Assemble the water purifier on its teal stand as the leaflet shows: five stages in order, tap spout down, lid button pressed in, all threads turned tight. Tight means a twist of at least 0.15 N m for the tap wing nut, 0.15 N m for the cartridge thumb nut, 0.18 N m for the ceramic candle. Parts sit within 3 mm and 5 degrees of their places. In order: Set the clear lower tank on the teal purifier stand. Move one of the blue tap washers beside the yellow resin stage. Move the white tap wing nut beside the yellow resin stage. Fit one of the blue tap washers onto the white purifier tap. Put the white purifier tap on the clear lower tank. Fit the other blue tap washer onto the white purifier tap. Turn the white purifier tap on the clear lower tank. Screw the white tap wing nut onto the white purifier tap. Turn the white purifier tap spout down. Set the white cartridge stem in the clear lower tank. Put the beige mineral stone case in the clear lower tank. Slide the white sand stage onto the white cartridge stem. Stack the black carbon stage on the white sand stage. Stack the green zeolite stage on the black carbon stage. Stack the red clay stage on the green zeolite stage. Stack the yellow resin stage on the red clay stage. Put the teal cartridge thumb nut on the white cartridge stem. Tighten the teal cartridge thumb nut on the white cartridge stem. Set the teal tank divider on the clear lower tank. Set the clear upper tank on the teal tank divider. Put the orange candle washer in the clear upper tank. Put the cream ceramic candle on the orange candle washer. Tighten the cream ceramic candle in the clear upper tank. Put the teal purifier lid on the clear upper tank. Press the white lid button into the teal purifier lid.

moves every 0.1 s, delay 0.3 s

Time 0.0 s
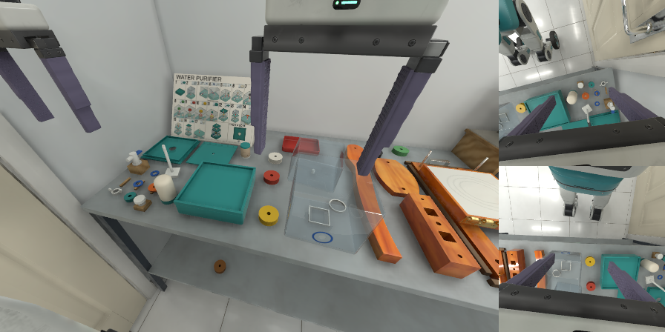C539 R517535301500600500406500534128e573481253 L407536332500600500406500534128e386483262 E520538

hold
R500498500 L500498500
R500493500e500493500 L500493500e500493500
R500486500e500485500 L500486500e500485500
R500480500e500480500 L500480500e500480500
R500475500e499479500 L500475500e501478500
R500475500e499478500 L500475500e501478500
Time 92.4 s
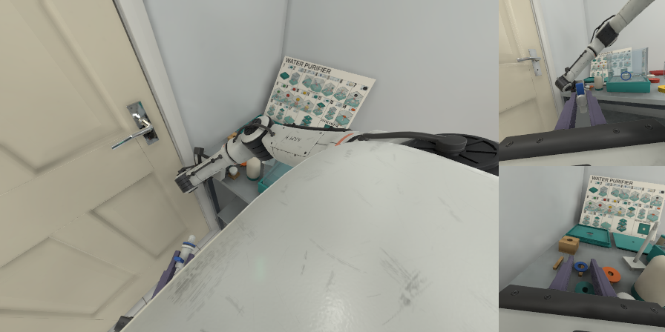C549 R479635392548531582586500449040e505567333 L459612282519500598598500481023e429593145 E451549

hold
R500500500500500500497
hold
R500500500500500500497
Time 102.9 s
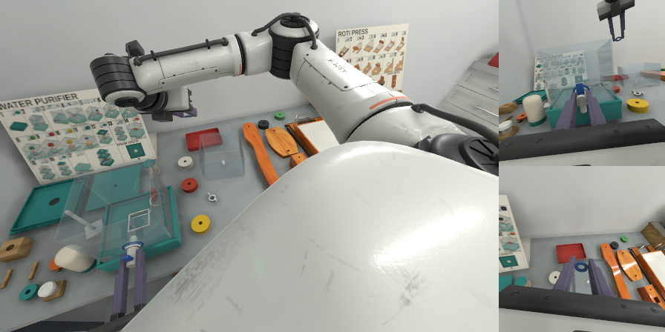C549 R447575371507571570600491499031e514524346 L424617284465500594594501535023e458603147 E451549

R473501449476493498500
R478504446476494498500e479496485
R482506444476494498500e482495486
R486507443477494499500
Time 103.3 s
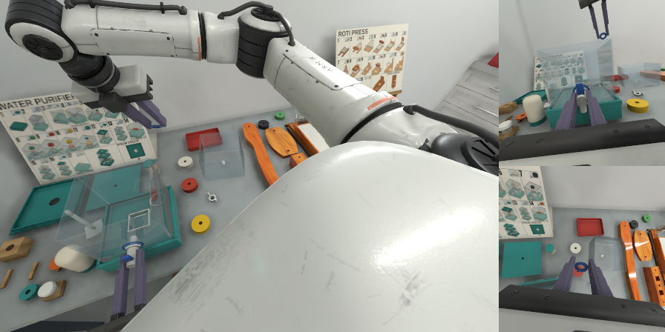C549 R431572352505591541599489512031e500521338 L424617284465500594594501535023e458603147 E451549

R489508442477494499500
R490508442478495498500
R491509444479495498500
R493517453482495498500
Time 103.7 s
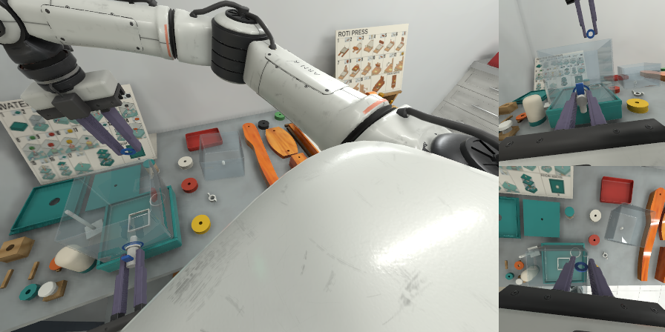C549 R422575328506600507596492525031e492521332 L424617284465500594594500535023e458603147 E451549

R495526466486497499500
R497536482492499500500e497521499
R499541494
R500543500
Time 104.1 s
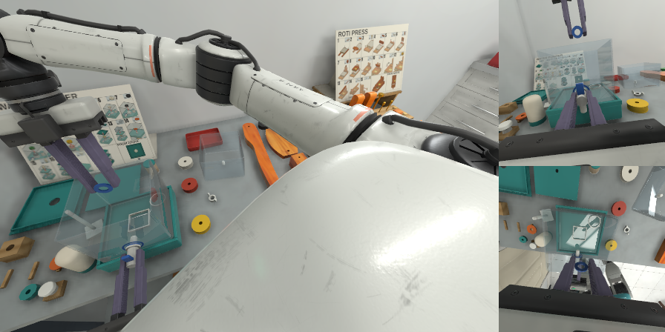C549 R419580304510597477594498534031e485529328 L424618284465500594594500535023e458603147 E451549

R500544501500500500500
R500544501
R500543500
R500538500
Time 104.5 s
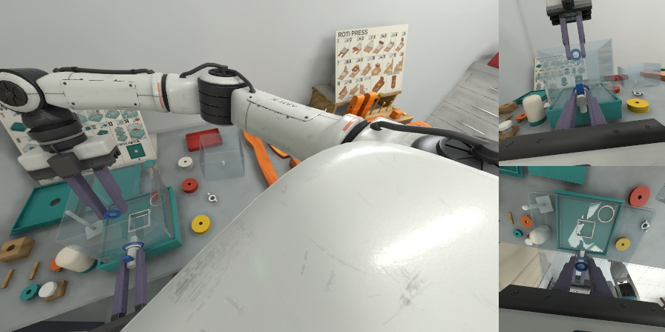C549 R418597299511595471594500535031e485540327 L424618284465500594594500535023e457603147 E451549

R500531500e499512497
R500517501
hold
L500499500
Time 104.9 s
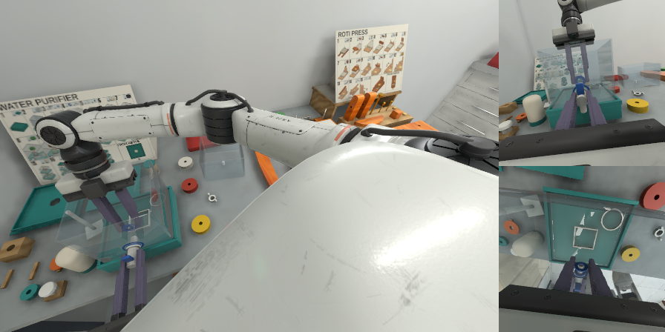C549 R418616299511595470593500536031e485549325 L424618284465501594594501535023e457603147 E451549

R500500500
R500500499
R502500496
R504499492501499500500
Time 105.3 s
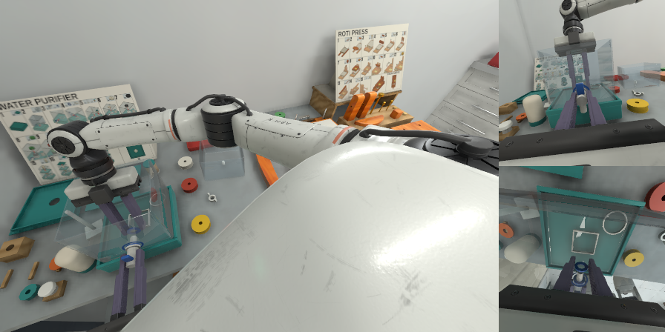C549 R418620299511595470593500536031e485550325 L424617284465500594594501535023e458603147 E451549

R504499491
R503499493
R502500494
R502500494
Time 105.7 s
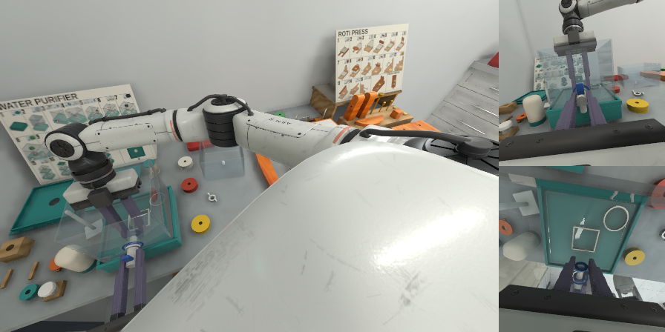C549 R419620297511595471593500536031e486550326 L424617284465500594594501535023e458603147 E451549

hold
hold
R500500500
hold
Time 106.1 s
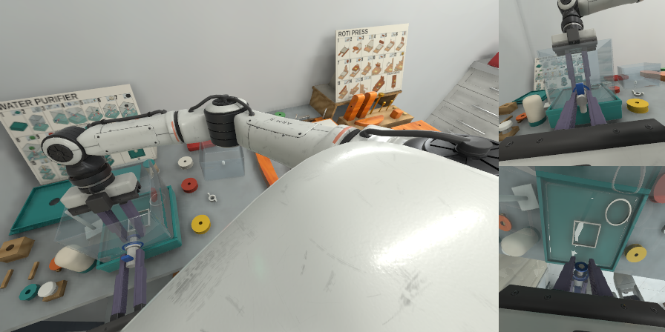C549 R420619294511595472593500536031e487551326 L424617284465500594594501535023e458603147 E451549

R500500499
R501500496
R503500493
R503500493
R503500494
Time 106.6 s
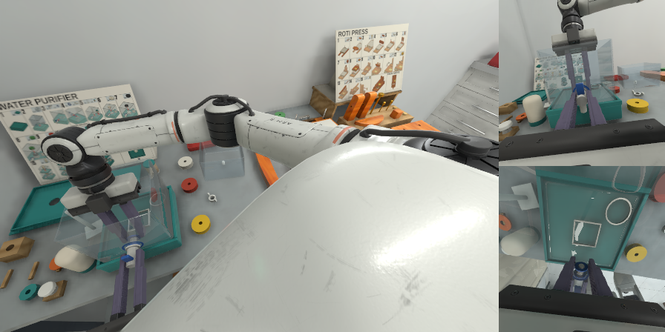C549 R420619294511595471593500536031e487551326 L424617284465500594594501535023e458603147 E451549

R502500496
hold
hold
R500500500500500500513
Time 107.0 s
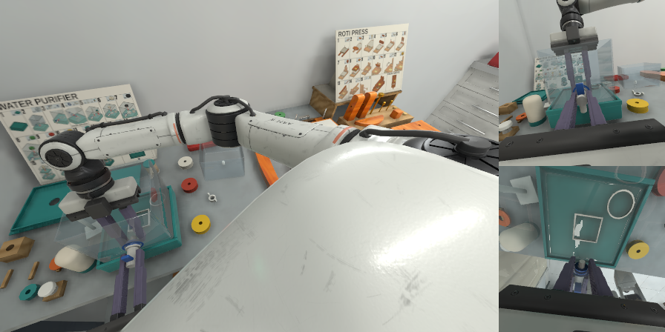C549 R421619291511595472593500536031e487551327 L424617284465500594594500535023e458603147 E451549

hold
hold
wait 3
R500499500
R499492503
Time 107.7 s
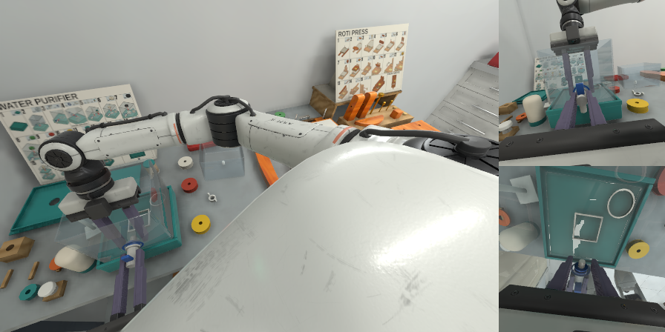C549 R421619291511595472593500536044e487551327 L424617284465500594594501535023e458603147 E451549

R498481506
R497467506
R498456504e499476504
R499449503e497472503
R499447503e498473501
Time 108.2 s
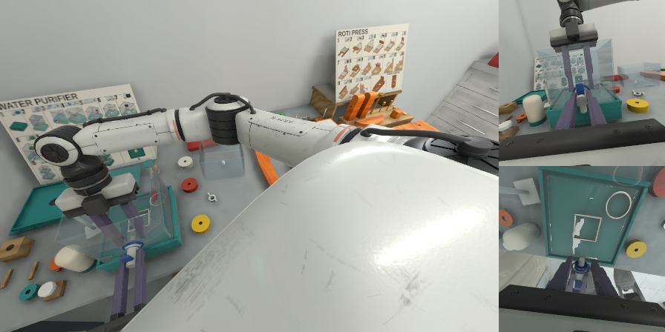C549 R421615292511595472593500536044e487549327 L424617284465500594594500535023e458603147 E451549

R500447503501500500500e496473499
R501449504502499501500e500471500
R507459509507498504500e508475507
R513470516512497508500
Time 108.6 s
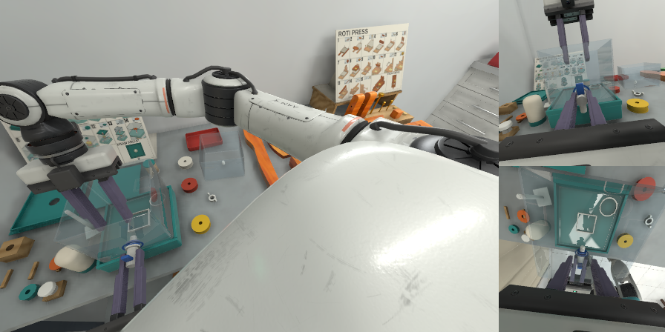C549 R420594294511595472593500536044e486538328 L424617284465500594594501535023e458603147 E451549

R520479522518495512500
R524483527522493515500
R527485531525492517500
R529488533527492518500
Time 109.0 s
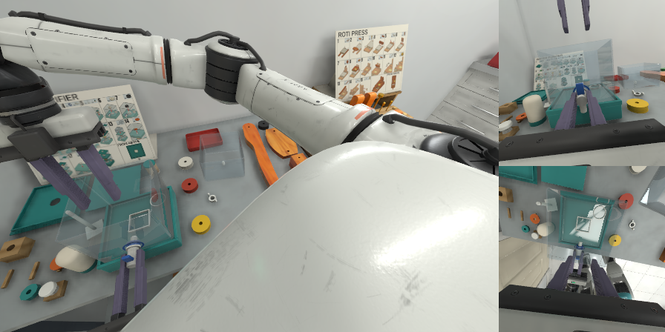C549 R423576298505598482592503539044e490528332 L424618284465500594594500535023e457603147 E451549

R531499533528492518500
R530512532527493518500e547504517
R525527527524494515500
R521537521520494512500
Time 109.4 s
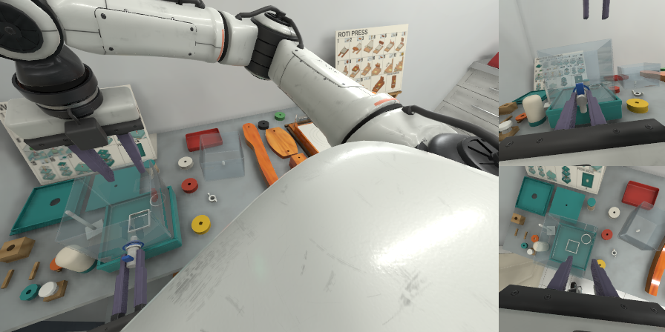C549 R435570311478596519586510551044e508522343 L424618284465500594594500535023e457602147 E451549

R518543517517495510500
R517544516515495510500
R516544516515495510500
R516543516515496511500
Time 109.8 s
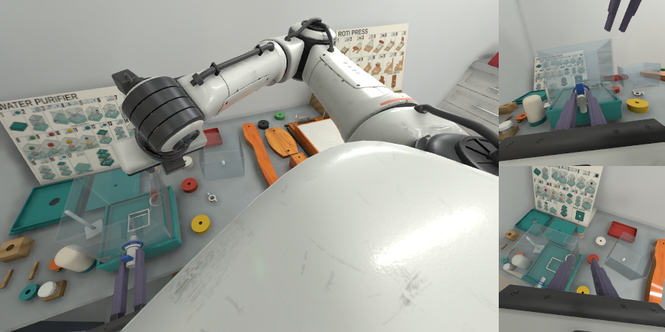C549 R445577323456578545578509561044e526528349 L424617284465501594594501535023e458603147 E451549

R516542515515496511500
R515542514515496511500
R515541514515496510500e526539489
R515539512514496509500e526538487
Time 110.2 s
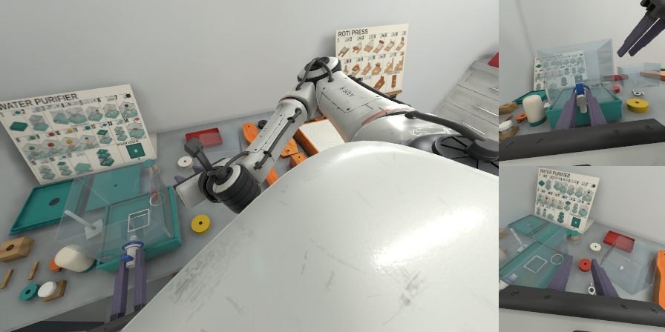C549 R453599331440555558572506569044e537544350 L424617284465501594594501535023e458603147 E451549

R511531508509497506500e512524491
R504522503504498503500
R500511501502499501500
hold
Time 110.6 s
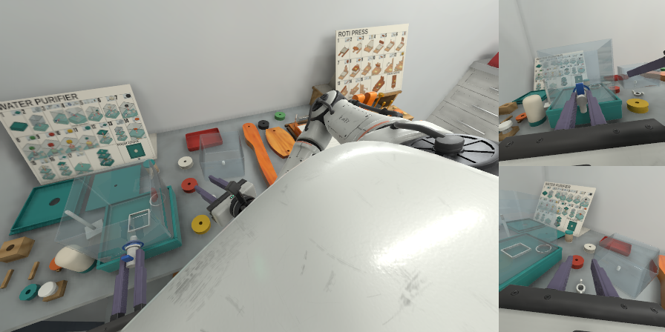C549 R460618337430532564568500574044e547560346 L424617284465501594594501535023e458603147 E451549

hold
hold
hold
hold
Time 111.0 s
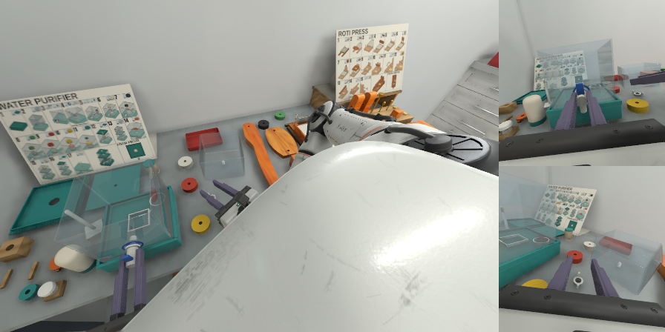C549 R462624337428527564566499575044e547563344 L424617284465501594594500535023e458603147 E451549

hold
R499500501
hold
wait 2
R500506499
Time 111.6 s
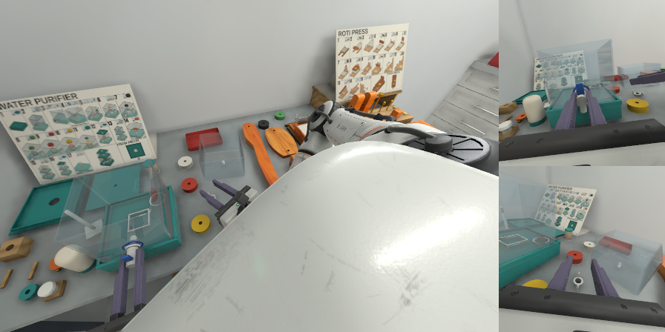C549 R461624338428527564566499575044e547563344 L424617284465500594594501535023e458603147 E451549

R500514499499500501500
R500521499
R500525500
R500521500
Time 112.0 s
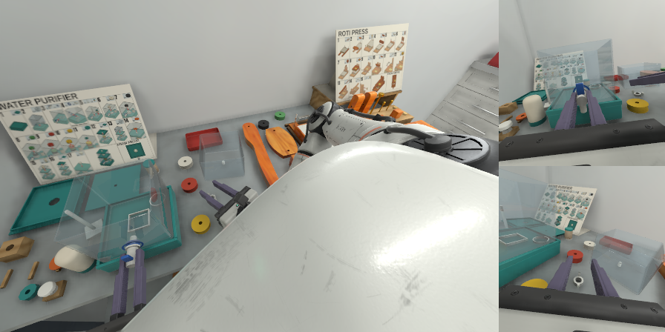C549 R461626337428527564566499575044e547564344 L424617284465501594594501535023e458603147 E451549

R500515499
hold
R501502500
hold
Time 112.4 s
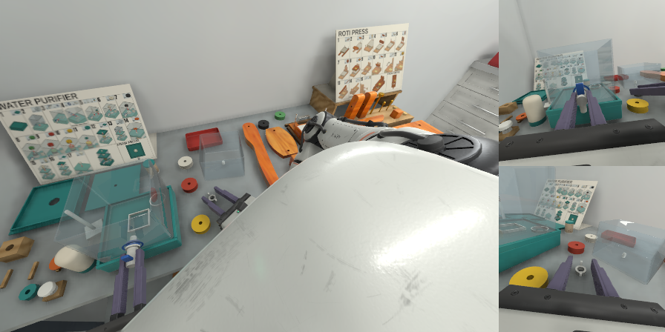C549 R461635337428527564566500575044e545569342 L424617284465501594594500535023e458603147 E451549

R500500500500500500460
R500500500500500500460
R500500500500500500460
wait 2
R500500500500500500475
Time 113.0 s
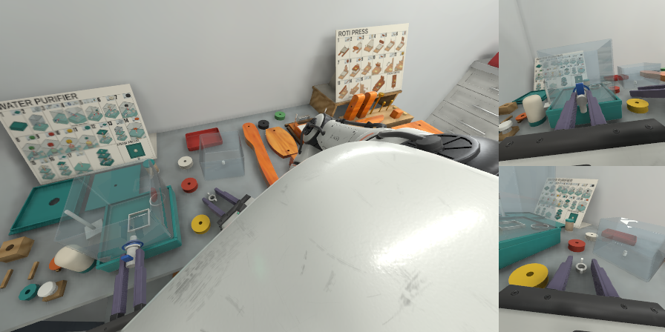C549 R461636337428527564566500575044e544570341 L424617284465500594594501535023e458603147 E451549

hold
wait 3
R500491500
R499479500499500499500e512492502
R497467498497501498500
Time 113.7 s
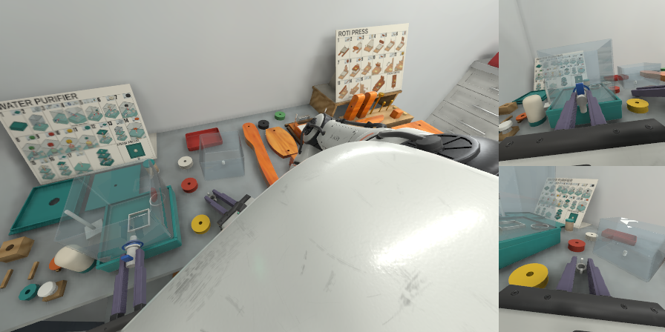C549 R461636337428527564566500575025e544570341 L424617284465500594594501535023e458603147 E451549

R494459496495502497500
R488455494491503494500
R483455490488504492500
R482455488486504491500
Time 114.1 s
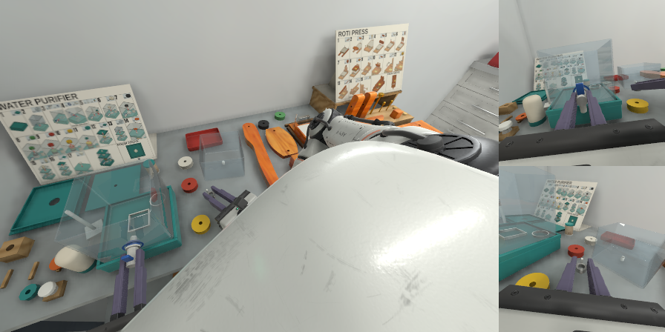C549 R461628337429530563567501574025e548566343 L424617284465500594594501535023e458603147 E451549

R482456487486504490500e471473510
R483457487485504490500e466468508
R483457486485504489500e463464505
R484456486485504489500e465463502
